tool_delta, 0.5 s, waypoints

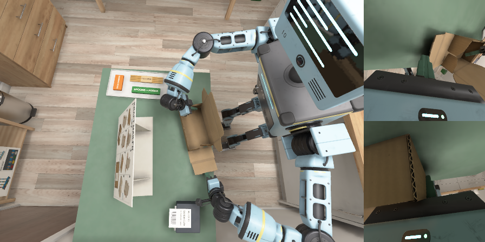R 121 892 346, 68 72 16, -22 0 97, 9. L 177 888 -29, -13 79 60, -18 -61 77, 0. Base. Camera 1770, 5 96 28, 100 -5 0

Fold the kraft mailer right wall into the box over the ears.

R502501508500494500499 L501532497478491500501 B500500500
